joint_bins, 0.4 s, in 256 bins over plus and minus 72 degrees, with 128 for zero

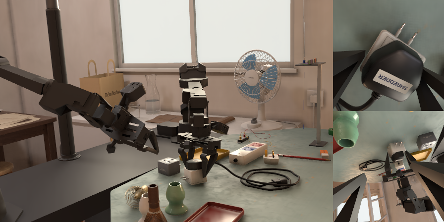R joints 22 4 106 -126 -55 93, 414 -180 157, 9 75 -65, -99 13 2, 62. L joints 51 47 48 4 81 129, 415 19 33, 0 -10 -100, -98 18 -2, 63. Camera 1066 -839 424, -65 74 -19, 76 65 -6

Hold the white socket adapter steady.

128 128 128 128 128 128 241 128 128 130 130 125 129 255
